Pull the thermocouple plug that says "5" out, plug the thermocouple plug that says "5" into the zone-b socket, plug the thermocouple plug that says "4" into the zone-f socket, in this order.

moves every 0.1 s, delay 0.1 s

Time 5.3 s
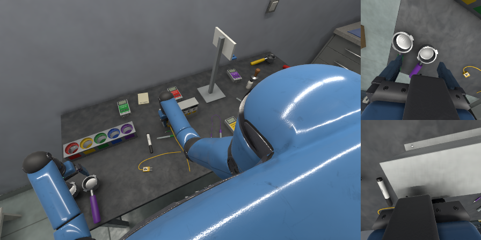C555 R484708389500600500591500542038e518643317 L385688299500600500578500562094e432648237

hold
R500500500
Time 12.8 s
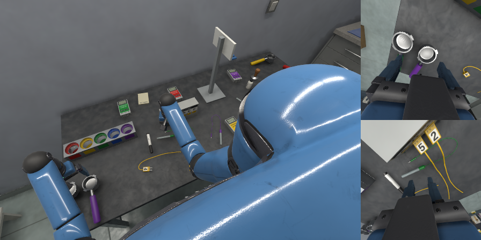C555 R487695371500600499599500490036e524650301 L385688299500600500578500562094e432648237

R481500471499518500500
R481499472500518500500
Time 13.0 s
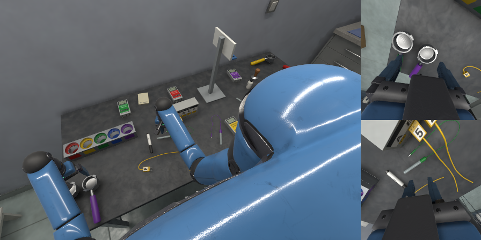C555 R482695364500600499597500475036e524651298 L385688299500600500578500562094e432648237

R481500472500519500500
R480500472500519501500
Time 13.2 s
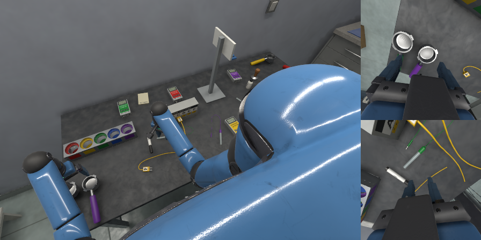C555 R478695358500600499593500462036e524652295 L385688299500600500578500562094e432648237

R480500472500519501500
R481500472500519500500
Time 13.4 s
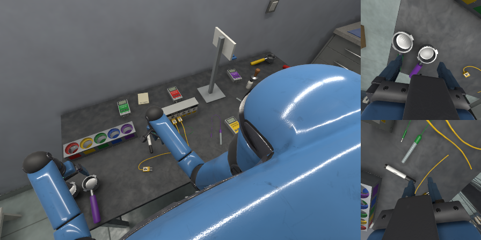C555 R474695352500600500586500449036e524652292 L385688299500600500578500562094e432648237

R481499472499518500500
R481499471499518500500
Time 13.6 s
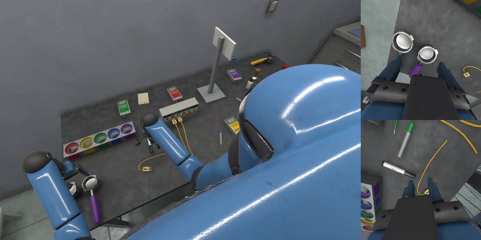C555 R469695346500600500577500437036e524653290 L385688299500600500578500562094e432648237

R481500471500519500500
R481500472500519500500
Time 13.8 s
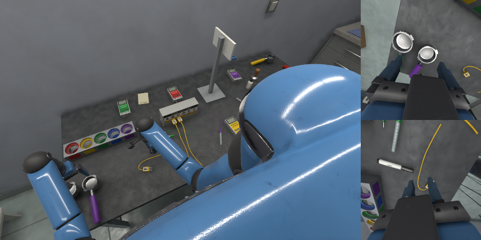C555 R465694339500600500568500427036e524653288 L385688299500600500578500562094e432648237

R481500473500519501500
R482501474500519501500
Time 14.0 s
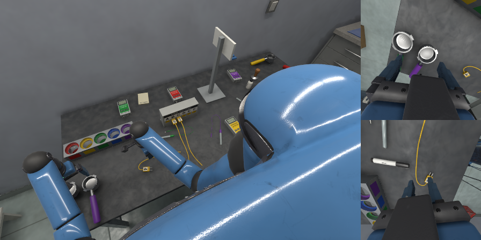C555 R460695331500600500553500415036e523653286 L385688299500600500578500562094e432648237

R485507478499519500500
R489514483499518500500
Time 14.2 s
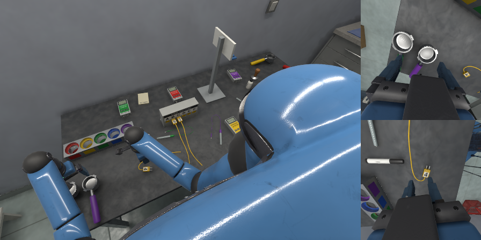C555 R457695327500600500544500410036e523653285 L385688299500600500578500562094e432648237

R493522490500518500500
R497527496500518500500
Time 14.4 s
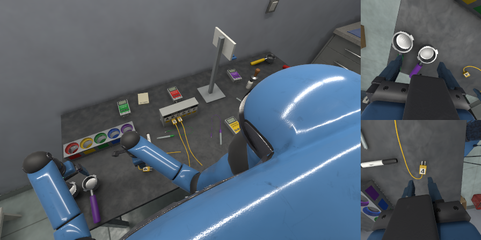C555 R454698323500600500531500405036e523653285 L385688299500600500578500562094e432648237

R500524499500515501500
R500518500500510501500
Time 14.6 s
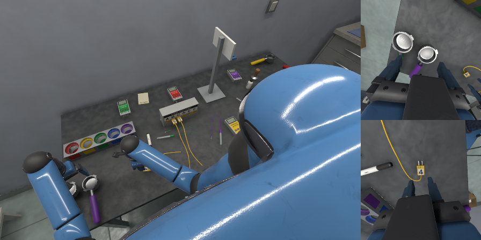C555 R453705322500600500514500401036e523653284 L385688299500600500578500562094e432648237

R500509500500505500500
hold
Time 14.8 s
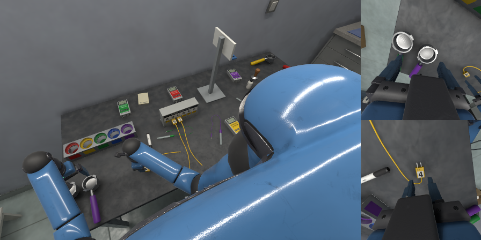C555 R453708322500600500509500400036e523653284 L385688299500600500578500562094e432648237

hold
hold
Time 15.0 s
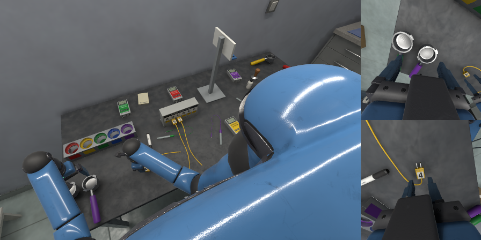C555 R453709322500600500507500400036e523653284 L385688299500600500578500562094e432648237

hold
hold
R503507500
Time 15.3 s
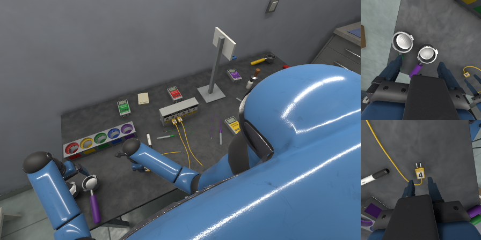C555 R453709322500600500507500400036e523653284 L385688299500600500578500562094e432648237

R506514500
R507519500500501500500
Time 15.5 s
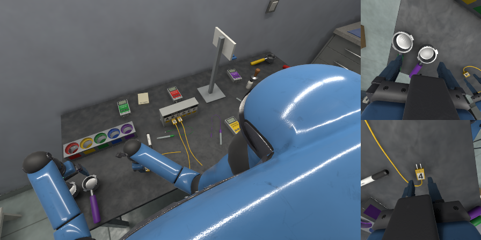C555 R454712322500600500507500400036e524653284 L385688299500600500578500562094e432648237

R506520500
R503517500
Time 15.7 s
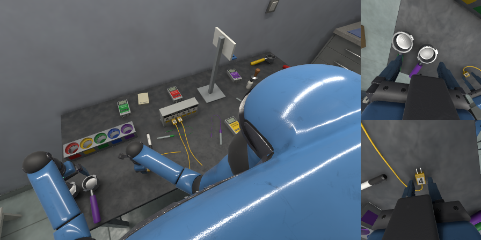C555 R455715322500600500507500400036e525653284 L385688299500600500578500562094e432648237

R501512500
R500506500
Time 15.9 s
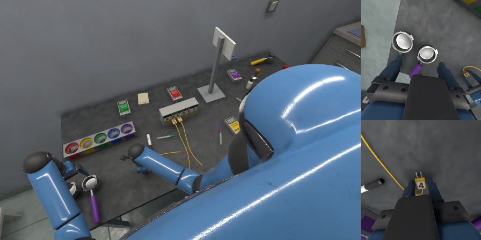C555 R456719322500600500507500400036e525654283 L385688299500600500578500562094e432648237

hold
hold
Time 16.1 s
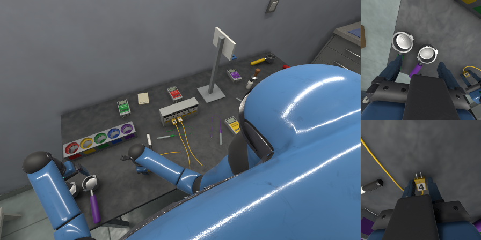C555 R456720322500600500507500400036e525653283 L385688299500600500578500562094e432648237

R500500500500500500464
hold
hold
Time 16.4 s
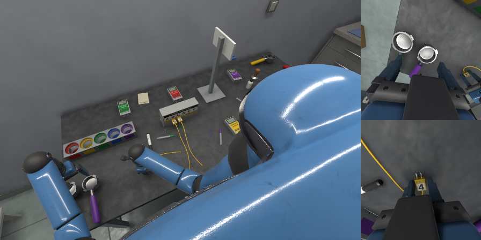C555 R456720322500600500507500400036e525654283 L385688299500600500578500562094e432648237

hold
hold
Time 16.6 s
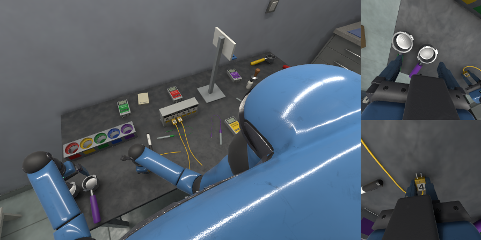C555 R456720322500600500507500400025e525653283 L385688299500600500578500562094e432648237

hold
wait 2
R500491500
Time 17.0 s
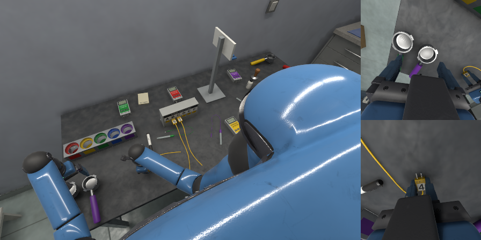C555 R456720322500600500507500400024e525653283 L385688299500600500578500562094e432648237

R500480500500499500500
R501467500500495500500
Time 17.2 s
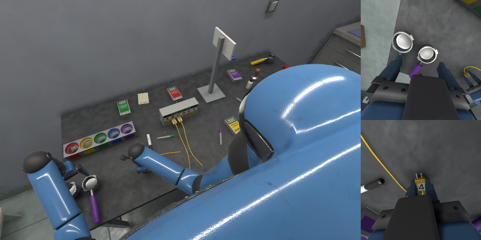C555 R456716322500600500507500400024e526654283 L385688299500600500578500562094e432648237

R501457499500491500500
R500451499500487500500
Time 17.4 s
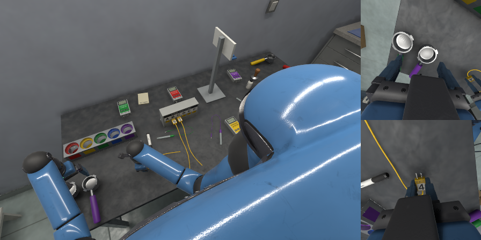C555 R456709322500600500512500401024e526654283 L385688299500600500578500562094e432648237

R500449500500485500500
R500451501502485502500
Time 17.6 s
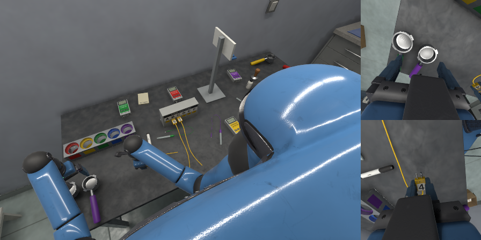C555 R456698322499600500522501402024e525654283 L385688299500600500578500562094e432648237

R499454502504486506500
R501460503506487508500
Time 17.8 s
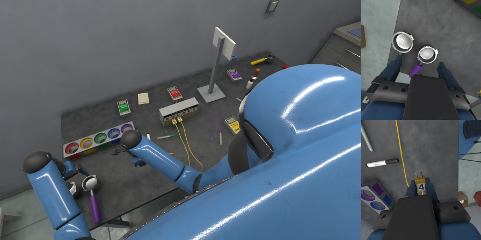C555 R456685322494600503535505406024e525653284 L385688299500600500578500562094e432648237

R506466505507487509500
R516472510508486507500
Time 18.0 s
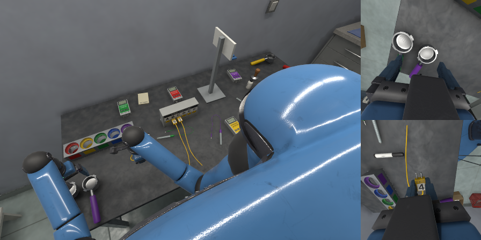C555 R457679323489599506541511410024e526654283 L385688299500600500578500562094e432648237

R526479516508485504500
R537489521507485500500
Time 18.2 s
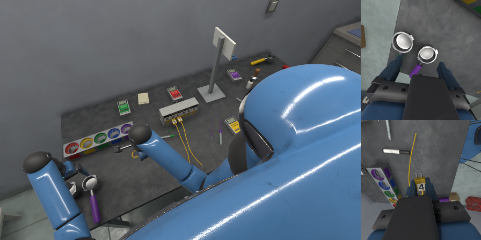C555 R463672327482598512553520417024e531654281 L385688299500600500578500562094e432648237

R544497524506485497500
R547500526506485495500
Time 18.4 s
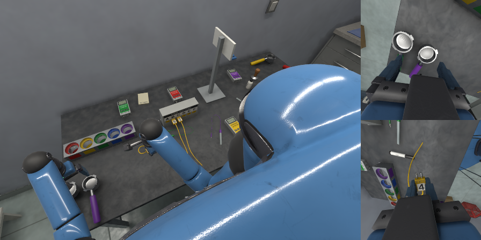C555 R472671332482597514563522425024e535654279 L385688299500600500578500562094e432648237

R548500526506485494500
R549500525506485493500
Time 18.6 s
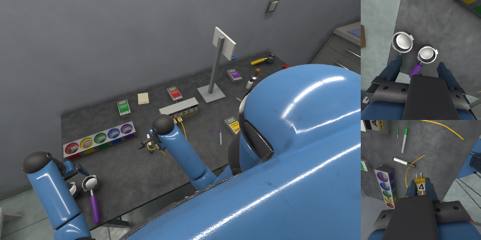C555 R483671338484597516572523434024e537654276 L385688299500600500578500562094e432648237

R549500525506485493500
R548501525505485492500
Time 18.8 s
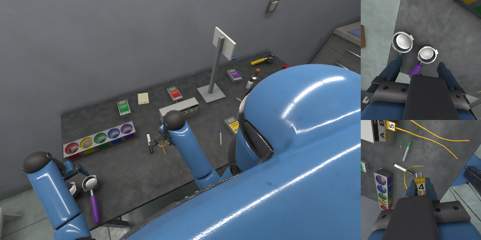C555 R491671342486597518578522442024e538654275 L385688299500600500578500562094e432648237

R548501527504485492500
R546501531504485492500
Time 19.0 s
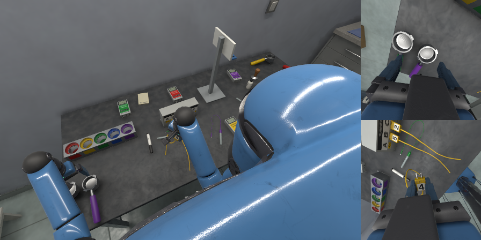C555 R504671349489597520587519455024e538654274 L385688299500600500578500562094e432648237

R542500534503485492500
R537500539502485492500
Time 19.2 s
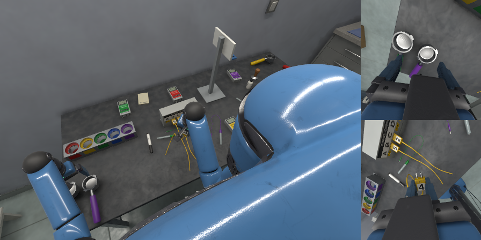C555 R513672356492597521593515466024e536654277 L385688299500600500578500562094e432648237

R532500544501485492500
R526500547500485493500
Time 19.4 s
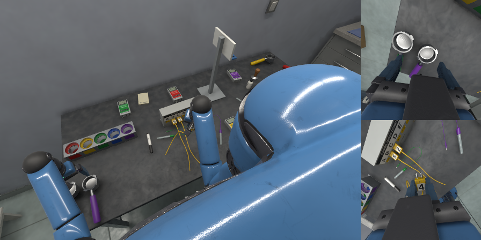C555 R521672366495598521597510477024e535654285 L385688299500600500578500562094e432648237

R523501549499484494500
R521502548497484494500
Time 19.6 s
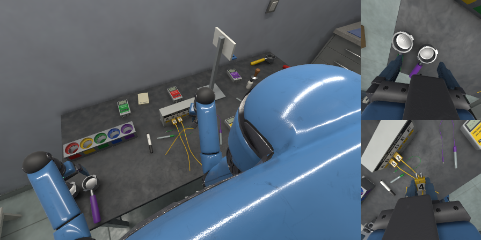C555 R526672376497598519599506489024e535653295 L385688299500600500578500562094e432648237

R519504545495485495500
R513511536492486496500
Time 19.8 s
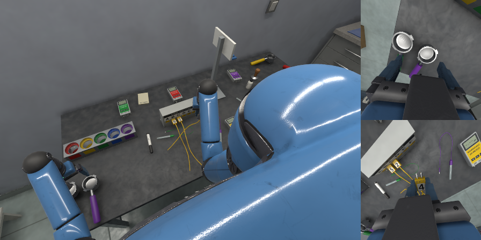C555 R529673384498599516600502498024e535651300 L385688299500600500578500562094e432648237

R508518527490486497500
R503526520491486498500
